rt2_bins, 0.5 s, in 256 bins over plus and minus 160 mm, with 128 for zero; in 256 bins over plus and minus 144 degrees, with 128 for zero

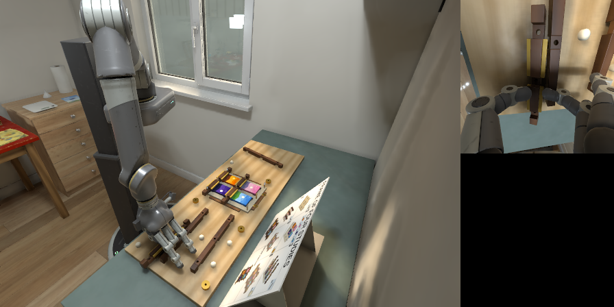R 312 -428 41, 14 -6 -99, 91 -38 15, 18, tips 0 -22 158, 30 106 171, 0 19 160, -30 106 171. Base. Camera 622 -885 729, -15 83 -54, 98 19 1

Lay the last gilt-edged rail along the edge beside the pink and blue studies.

0 132 132 170 128 128 126 249 128 128 128 128 123 130 128 128 128 128 122 130 128 128 128
